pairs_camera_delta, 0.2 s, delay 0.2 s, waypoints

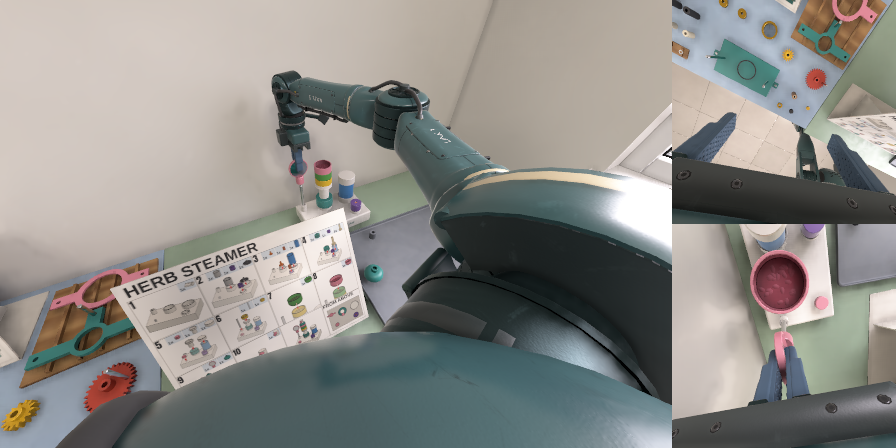R -115 -177 679, -1 70 72, 48 63 -61, 7. L -547 123 81, 0 70 72, 73 -49 48, 110. Base. Head -43 46. Camera 590, 0 -70 -72

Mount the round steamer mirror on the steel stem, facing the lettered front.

R: position x=+0 y=+10 z=+10 rotation rx=+0.4 ry=-0.1 rz=+0.0 grip=-7 | L: position x=+0 y=+0 z=+0 | base forward=+0 left=+0 turn_left=+0.0 | head pan=+0.3 tilt=-0.1
